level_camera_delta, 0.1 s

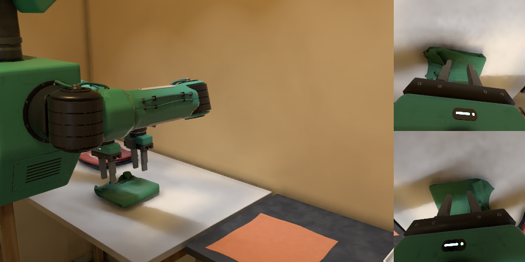R -300 546 1324, 5 100 -4, -74 7 67, 39. L -204 543 1421, 5 100 -4, 74 -6 -67, 39. Base. Camera 631, 0 28 96, 100 -1 0

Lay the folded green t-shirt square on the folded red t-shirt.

R522500480505500506500 L520500482506500506500 B500500500
